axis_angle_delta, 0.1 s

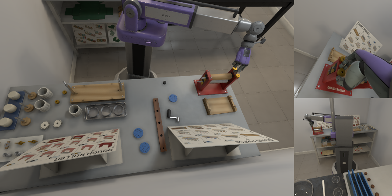R 264 690 1039, 0 -1 -100, 100 2 0, 26, tips 15 25 121, 23 65 122, 6 67 122, -8 28 65, -17 31 56. Base. Camera 903 176 1705, -44 -1 -90, -16 98 7

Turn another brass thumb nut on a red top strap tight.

position: 0.0 0.0 0.0; rotation: 0.02 0.00 1.00 27.2; gripper: 2.8; thumb: 0.0 -0.1 0.0; index: 0.0 0.1 0.0; middle: 0.0 0.1 0.0; ring: 0.0 0.0 0.2; little: 0.0 0.0 0.3
